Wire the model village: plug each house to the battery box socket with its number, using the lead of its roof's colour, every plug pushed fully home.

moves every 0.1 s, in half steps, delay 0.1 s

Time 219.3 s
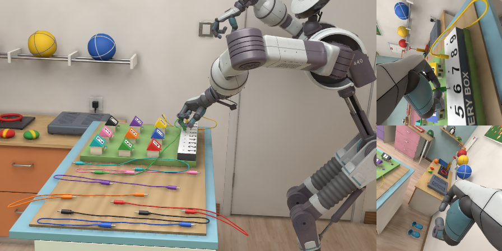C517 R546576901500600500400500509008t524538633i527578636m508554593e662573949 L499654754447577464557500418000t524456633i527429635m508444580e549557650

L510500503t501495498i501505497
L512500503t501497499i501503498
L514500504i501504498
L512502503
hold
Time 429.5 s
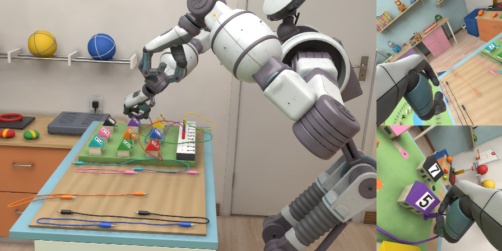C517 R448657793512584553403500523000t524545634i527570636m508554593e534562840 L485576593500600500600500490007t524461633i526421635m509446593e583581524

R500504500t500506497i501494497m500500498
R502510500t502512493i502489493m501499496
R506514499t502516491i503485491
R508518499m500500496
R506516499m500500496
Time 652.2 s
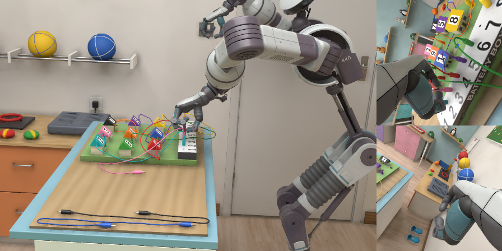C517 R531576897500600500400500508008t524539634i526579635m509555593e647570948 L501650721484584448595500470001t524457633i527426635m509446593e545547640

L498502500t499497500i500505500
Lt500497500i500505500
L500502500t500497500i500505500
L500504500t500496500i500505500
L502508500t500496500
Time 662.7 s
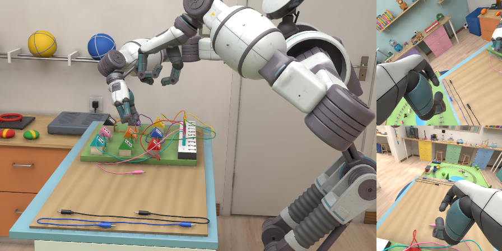C517 R457635676545589499497500400008t524539634i526579635m509555593e498582789 L483576585500600500600500491007t524462633i526422635m508446593e587574517

R489604471500478496500e481558425
R494598479500482496500e487550436
R495584487500488498500
R497570490502494500500
R497556492
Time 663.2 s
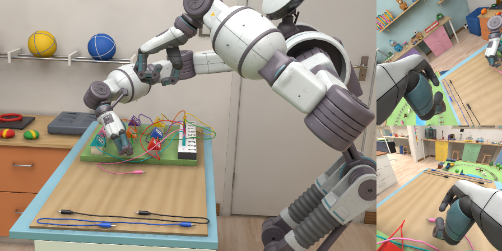C517 R455659670549587506513499401008t524539634i526579635m509555593e495595773 L482576585500600500600500491007t524462633i526422635m508446593e587574517

R499542494
R498524496
hold
hold
R500500500500498500500
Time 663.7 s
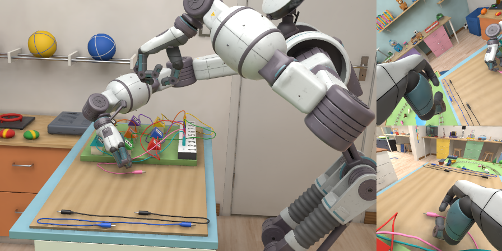C517 R454667669548587507513500401008t524539634i526579635m509555593e495599771 L483576585500600500600500491007t524462633i526422635m508446593e587574517

hold
hold
hold
R515508496t500500499i500499499e501498506
R529516491t500502499i500497499m500500498e505502513
R536524488t500501500i500499500m499500500e507510513
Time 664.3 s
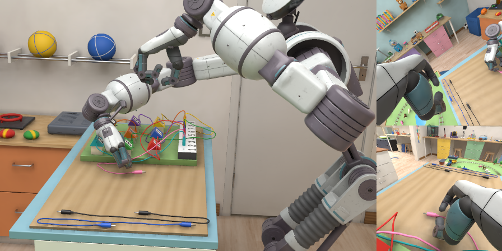C517 R456668669548587507514500401007t524539633i526578635m509555593e496599772 L482576585500600500600500491007t524462633i526422635m508446593e587574517

R533528490e507516511
R523528493t500503499i500498499m500500498e505516505
R511524495t500499500i500499500m500500501e504512500
R500512498t500501499i500498499m501500499
Rt500500501i500500501m500500502
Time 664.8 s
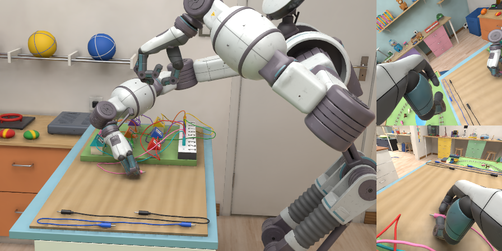C517 R462674667548587507514500401004t524540633i526576635m508554592e497602772 L483576585500600500600500491007t524462633i526422635m508446593e587574517

Rt500501500i500499500m501500500
Rt500502499i500498499m500500497
R500502500t500503499i500497499
Rm500500496
Rt500502500m500500496
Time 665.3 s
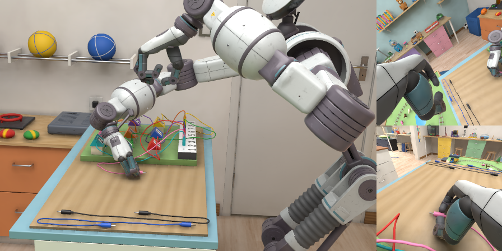C517 R462674667548587507514500401001t525542632i527574634m509555589e497602772 L483576585500600500600500491007t524462633i526422635m508446593e587574517

Ri500499500m500500496
Rm500500496
hold
Rm500500499
Rm500500501
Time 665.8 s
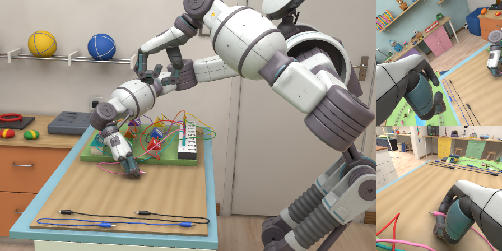C517 R461674667548587507514500401000t525543632i527573634m509555585e497602772 L483576585500600500600500491007t524462633i526422635m508446593e587574517

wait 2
R500494500t500502500i500498500
R500486500t500503499m500500497
R494476501i500497499m500500496
R485470504
R473460509498502502500t500502500m500501498
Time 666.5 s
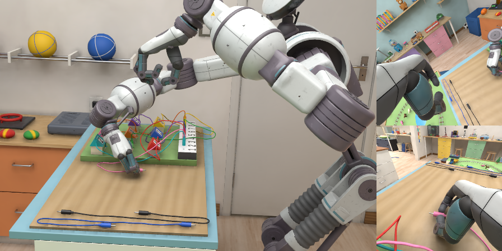C517 R460670667548587507514500401000t525544632i527572635m509555581e496600773 L483576585500600500600500491007t524462633i526422635m508446593e587574517

R460452513500504502500e494470501
R441446519500508504500e492462501
R425440523499512508500t500503499e492460501
R414440528499516510500e493462505
R410438530501518512500e495462505
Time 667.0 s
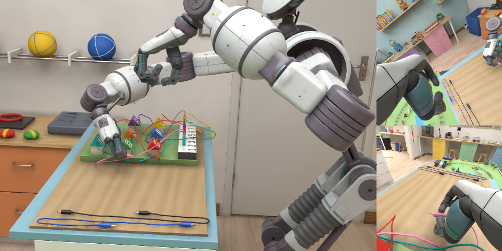C517 R445656672544590502506500400000t524545633i527572635m509556580e494592773 L483576585500600500600500491007t524462633i526422635m508446593e587574517

R410438530500520514500e493460505
R416434530500522516500t501503499i501497499e496456514
R440422535500522516500m500500499e506448539
R472412537502524516500e514440566
R518408536504526519500e531432600
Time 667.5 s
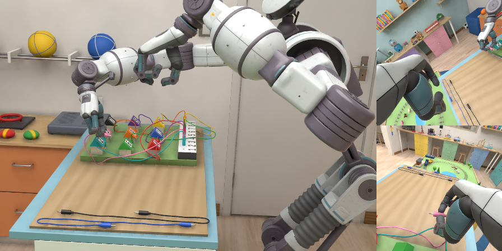C517 R427638680532595496487500401000t524545633i528572635m509556580e495580780 L482576584500600500600500491007t524462633i526422635m508446593e587574517

R555414531504526519500i500497499m500500501e545428618
R579418527502526518500t501504499e555424619
R586422526504528517500t501504498i500496498m500500499
R584420524506530517500t501505498i501495498
R584426524506530517500i501494497
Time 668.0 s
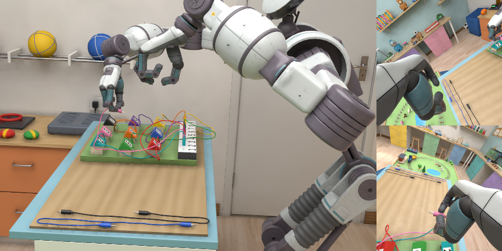C517 R444618687515599495463500407000t525545633i527572635m509556579e508559807 L483576585500600500600500491007t524462633i526422635m508446593e588574517

R584424524506530517500t501506497i501493497e563404566 Le500498500
R584424524508530517500t501507497e562398552
R584422524510530515500
R584426524512530516500
R582422524514532516500
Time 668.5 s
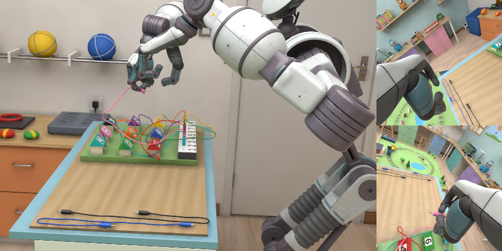C517 R464599693498600500440499420000t525545633i527572635m509556579e523536821 L483576585500600500600500491007t524462633i526422635m508446593e587574517

R576430523515530514500e547418510
R549454514509520507500
R519482506
R500502502502502498500
Rt500505498i501495497
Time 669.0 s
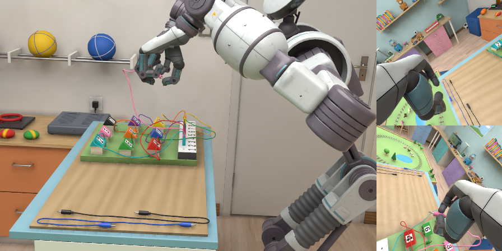C517 R475589697492599507429499430000t525545633i527572635m509556579e530525822 L483576584500600500600500491007t524462633i526422635m508446593e587574517

Rt500503499i501497498
Rm500500501
R502498498
R505496511502504502500
R513486540507516507500
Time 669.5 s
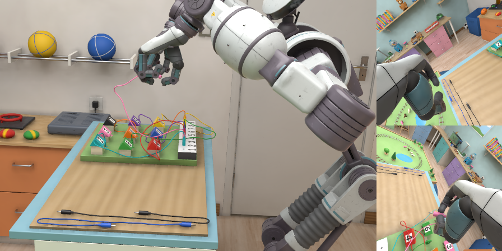C517 R475589697492599508428500430000t525545633i527572635m509556580e530525822 L483576584500600500600500491007t524462633i526422635m508446593e587574517

R508488567513526510500
R481512578517532512500i500496498m500500501e525484513
R451544575519532512500t501504498i501495498e502496500
R432558569521532510500t501505498m500500499e483506490
R426562566521530510500i501494497e476512485
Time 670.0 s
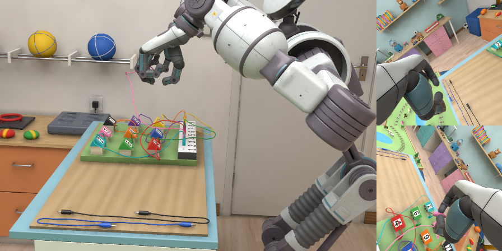C517 R468594716486596523413500450000t525545633i527572635m509556580e534523825 L483576585500600500600500491007t524462633i526422635m508446593e587574517

R426562566519530508500t501506497i501493496e472512481
R432562567519530508500t501507497e468514478
R432560567519530508500e466516478
R430560566519528508500e465518474
R428562566519526506500e465520474
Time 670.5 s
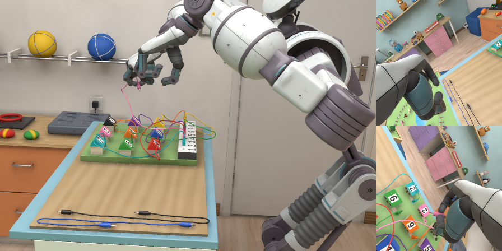C517 R450609733489591541403500474000t525545633i527572635m509556579e527527820 L483576585500600500600500491007t524462633i526422635m508446593e587574517

R428562566520524504500e465522474
R430562566518524504500e463526472
R430562568516522504500e465530474
R430562566516520502500e467532476
R432568565514520502500e463534470
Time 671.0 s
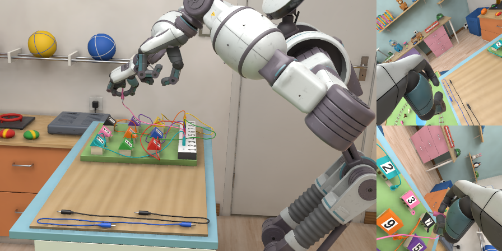C517 R433623750497584555400500494000t525545633i527572635m509556579e518534814 L483576585500600500600500491007t524462633i526422635m508446593e587574517

R439580555514518502500
R453588543512514501500
R471594527508510501500e467552474
R484590514506506503500e473546477
R496580504e481558492
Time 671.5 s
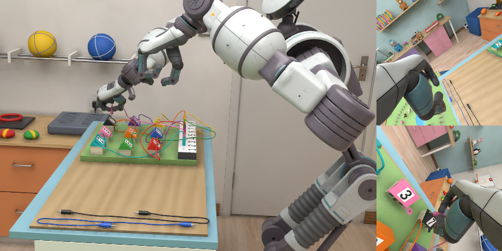C517 R423644760504579561400500506000t525545633i527572635m509556579e510545807 L482576585500600500600500491007t524462633i526422635m508446593e587574517

R500566500e493570509
R500550502t501505498i501494497
R500534502500500500500t500503499i501497499
R502518498
R500504498m500500501
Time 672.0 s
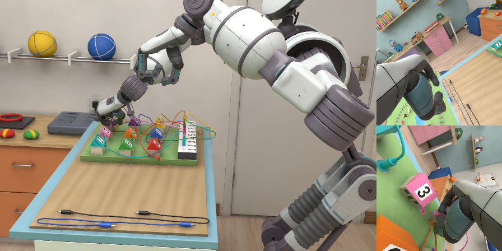C517 R423656760504579562400500507000t525545633i528572636m509556579e508557807 L482576585500600500600500491007t524462633i526422635m508446593e587574517

Ri500496498
hold
hold
hold
hold
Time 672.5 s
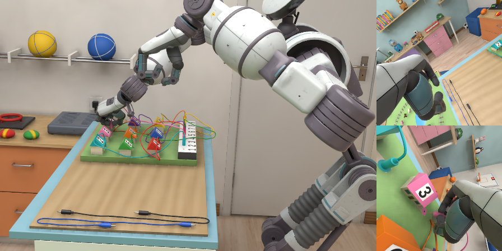C517 R423656760504579562400500506000t525545633i527572636m509556580e508557807 L483576585500600500600500491007t524462633i526422635m508446593e587574517

hold
R500510496
R501520492
R498522496
R496516504
R495512507
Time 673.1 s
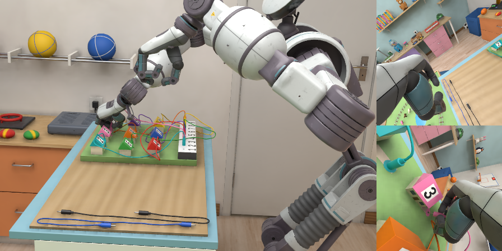C517 R423659760504579562400500506000t525545633i527572636m509556580e507559806 L482576585500600500600500491007t524462633i526422635m508446593e587574517

R495510507
R496506504
R498506500
R500504496
R503502494
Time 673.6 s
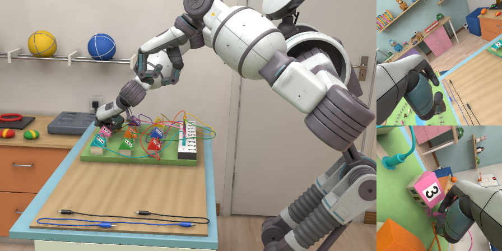C517 R422661760504579562400500506000t524545633i527572636m509556580e507560806 L483576585500600500600500491007t524462633i526422635m508446593e587574517

R503500492
R501500492t500504498m500500501
R501500490t500505498i501495498m499500500
R501500490t501504498i501496498m500500499
R501500488t501504498m500500499e497494494
